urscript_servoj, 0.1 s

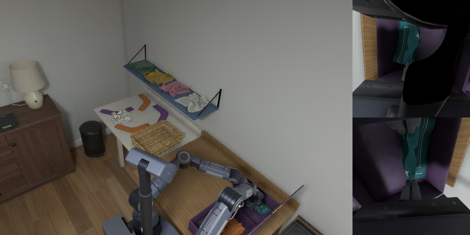R joints -23 57 -22 73 -29 34 -57, 678 -148 79, 45 -17 -88, 89 1 46, 3. L joints 2 73 53 64 -86 58 -34, 677 -33 85, 45 -17 -88, -89 -1 -46, 2. Torso joints 465. Base. Camera -351 -563 1445, 51 62 -60, 79 -61 4
servoj([-0.4070, 0.9894, -0.3847, 1.2666, -0.5033, 0.5978, -0.9980]) # right
rq_move(248) # right
servoj([0.0434, 1.2723, 0.9186, 1.1185, -1.5068, 1.0173, -0.5866]) # left
rq_move(250) # left
set_torso([0.465])
set_base([0.000, 0.000, 0.0000])

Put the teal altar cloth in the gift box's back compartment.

servoj([-0.4091, 0.9891, -0.3846, 1.2683, -0.5031, 0.6028, -0.9979]) # right
rq_move(243) # right
servoj([0.0448, 1.2731, 0.9196, 1.1197, -1.5034, 1.0181, -0.5870]) # left
rq_move(243) # left
